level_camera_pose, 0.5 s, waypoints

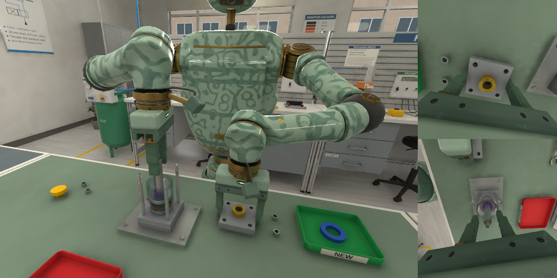R -103 198 356, -1 100 0, -7 0 -100, 40. L 78 334 358, 0 100 0, -97 0 25, 80. Base. Camera 351, 1 37 93, 100 -2 0
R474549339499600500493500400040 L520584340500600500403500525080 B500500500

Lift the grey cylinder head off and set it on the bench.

R474549339499600500493500400000 L520584340499600500403499525104
